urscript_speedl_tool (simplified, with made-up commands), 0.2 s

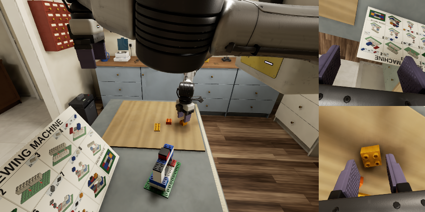R 138 493 721, 0 100 0, 54 0 -84, 44. L -191 107 461, 0 100 0, 3 0 -100, 94. Base. Camera 549, 0 50 87, 100 0 0

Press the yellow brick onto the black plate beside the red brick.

right: speedl(in_tool([-0.002, -0.002, 0.060, 0.00, 0.00, 0.00]), a=5)
right: rq_move(135)
left: speedl(in_tool([0.000, 0.000, 0.000, 0.00, 0.00, 0.00]), a=5)
left: rq_move(0)
set_base([0.000, 0.000, 0.00])
